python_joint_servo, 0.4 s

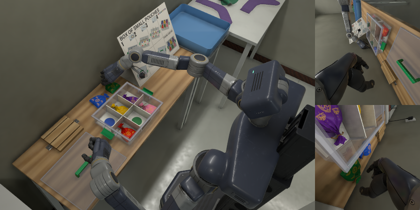R joints 8 86 -80 32 99 -48 -89, 769 -50 50, 64 -11 -76, 4 99 -12, 32, tips 15 14 124, 15 79 125, 6 44 75, -10 40 66, -21 39 60. L joints 72 59 -34 100 90 -89 -92, 495 359 192, 81 8 -58, -10 100 0, 24, tips 15 -20 124, 15 -74 126, 6 -43 74, -10 -40 66, -21 -39 60. Torso joints 427. Base. Camera 97 636 1086, 28 -54 -79, -83 -55 9
right.servo_j([0.148, 1.494, -1.389, 0.557, 1.732, -0.840, -1.548])
right.gripper.move(0.032)
right.move_thumb(0.015, 0.014, 0.124)
right.move_index(0.015, 0.079, 0.125)
right.move_middle(0.006, 0.044, 0.075)
right.move_ring(-0.010, 0.040, 0.066)
right.move_little(-0.021, 0.039, 0.060)
left.servo_j([1.249, 1.033, -0.590, 1.754, 1.577, -1.548, -1.607])
left.gripper.move(0.024)
left.move_thumb(0.015, -0.020, 0.124)
left.move_index(0.015, -0.074, 0.126)
left.move_middle(0.006, -0.043, 0.074)
left.move_ring(-0.010, -0.040, 0.066)
left.move_little(-0.021, -0.039, 0.060)
torso.move(0.427)
base.move(0.000, 0.000, 0.000)

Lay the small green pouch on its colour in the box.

right.servo_j([0.150, 1.485, -1.391, 0.564, 1.723, -0.829, -1.546])
right.move_index(0.016, 0.079, 0.125)
left.move_thumb(0.015, -0.019, 0.124)
left.move_little(-0.021, -0.039, 0.059)
